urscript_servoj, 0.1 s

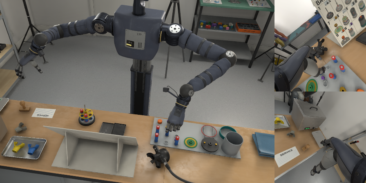R joints -7 70 21 114 43 -93 60, 440 -541 234, 0 0 -100, 65 -76 0, 96, tips 15 -12 123, 21 106 124, 4 106 125, -13 107 122, -28 104 102. L joints 65 74 -84 113 55 -42 50, 514 301 122, 0 -16 -99, -100 9 -2, 16, tips 15 -25 124, 15 -68 126, 6 -43 74, -10 -41 66, -21 -39 59. Torso joints 829. Base. Camera 1375 335 1112, -73 -18 -66, -26 96 3
servoj([-0.1156, 1.2287, 0.3728, 1.9977, 0.7571, -1.6311, 1.0436]) # right
rq_move(0) # right
set_thumb([0.015, -0.012, 0.123]) # right
set_index([0.021, 0.106, 0.124]) # right
set_middle([0.004, 0.106, 0.125]) # right
set_ring([-0.013, 0.107, 0.122]) # right
set_little([-0.028, 0.104, 0.102]) # right
servoj([1.1380, 1.2943, -1.4580, 1.9809, 0.9562, -0.7408, 0.8723]) # left
rq_move(214) # left
set_thumb([0.015, -0.025, 0.124]) # left
set_index([0.015, -0.068, 0.126]) # left
set_middle([0.006, -0.043, 0.074]) # left
set_ring([-0.010, -0.041, 0.066]) # left
set_little([-0.021, -0.039, 0.059]) # left
set_torso([0.829])
set_base([0.000, 0.000, 0.0000])

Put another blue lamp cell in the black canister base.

servoj([-0.1148, 1.2296, 0.3717, 1.9971, 0.7570, -1.6308, 1.0439]) # right
servoj([1.1180, 1.3555, -1.4495, 1.9196, 1.0301, -0.6894, 0.8141]) # left
set_middle([0.006, -0.043, 0.075]) # left
set_ring([-0.010, -0.041, 0.065]) # left
set_base([0.000, 0.000, 0.0006])
